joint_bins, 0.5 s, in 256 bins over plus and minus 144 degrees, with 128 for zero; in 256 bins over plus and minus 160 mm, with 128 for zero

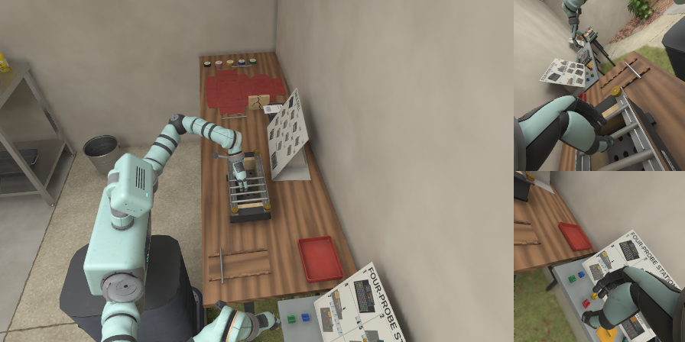R joints 90 108 -62 115 121 -71 37, 488 -353 1050, 0 0 -100, 96 28 0, 33, tips 13 17 105, 20 62 105, 5 62 106. L joints 90 89 -60 111 143 -75 -10, 477 220 1026, 3 2 -100, -30 96 1, 20, tips 13 -24 105, 18 -56 106, 3 -56 106. Torso joints 174. Base. Camera 430 -666 2026, 9 69 -72, 99 -13 0

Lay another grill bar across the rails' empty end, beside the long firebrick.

128 128 128 128 128 128 128 102 128 128 128 128 128 128 128 128 128 141 119 119 146 97 132 186 62 128 128 128 128 128 128 128 128 128 129 128 128 128
